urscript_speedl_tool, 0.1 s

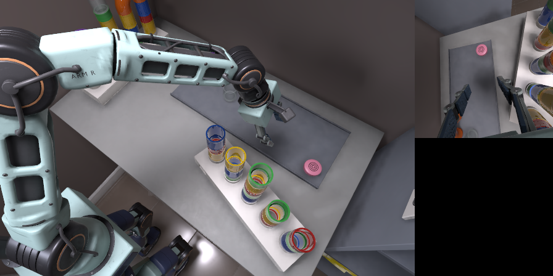R 159 623 322, 39 92 1, -45 20 -87, 70. Base. Camera 827, -4 90 43, 100 5 0

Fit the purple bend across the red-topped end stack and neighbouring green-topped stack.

speedl(in_tool([-0.197, -0.131, 0.006, 0.06, -0.16, 0.11]), a=5)
rq_move(126)
set_base([0.000, 0.000, 0.00])
